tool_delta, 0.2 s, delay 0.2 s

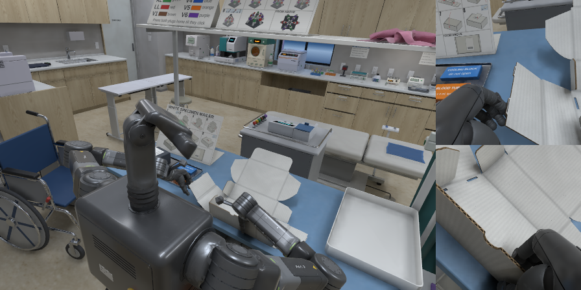R 141 770 774, -3 100 -4, 40 5 91, 0, tips 14 37 123, 20 50 124, 3 47 122, -11 45 120, -28 49 110. L -101 704 940, 45 89 -6, -13 0 -99, 39, tips 15 -19 124, 21 -73 125, 4 -74 125, -12 -75 122, -27 -77 109. Base. Camera 788, 2 45 89, 100 -4 0

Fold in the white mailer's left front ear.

R500499506501500500500t501531485i499480489m501495497r500500500l500500500 L520499491496492509510t500505500i499492500m500495500r500495500l500495500 B500500500
